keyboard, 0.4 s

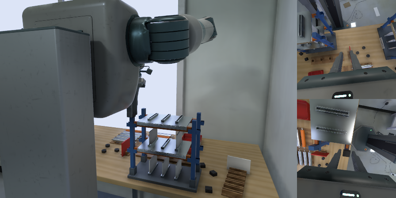R -77 221 911, 0 100 0, -36 0 -93, 44. L -108 233 1183, -15 90 -40, -94 0 35, 30. Base. Camera 1342, 0 17 99, 100 0 0

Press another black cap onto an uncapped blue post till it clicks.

R> r13 s1 x1
